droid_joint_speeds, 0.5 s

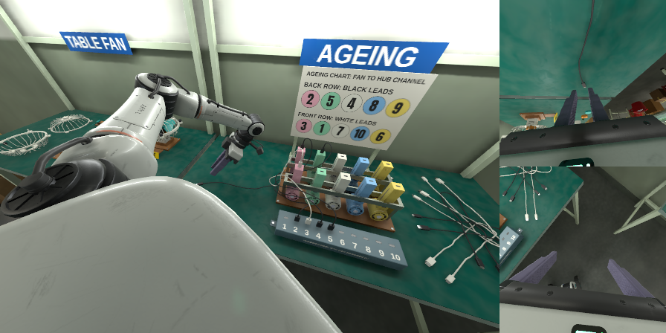R joints 148 74 -129 126 -82 92 -108, 385 -352 282, 24 -11 -97, -42 -91 0, 128. L joints 99 66 -127 83 86 -100 -18, 316 563 84, -53 35 -77, -56 -83 2, 28. Torso joints 388. Base. Head 52 42. Camera 121 66 563, 45 59 -67, 79 -61 0

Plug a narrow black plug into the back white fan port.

[0.00, 0.00, 0.00, 0.00, 0.00, 0.00, 0.00, 0.00, -0.02, 0.02, 0.00, -0.03, -0.01, 0.02, -0.01, 0.78, 0.000, 0.000, 0.000, 0.000, 0.00, 0.00]
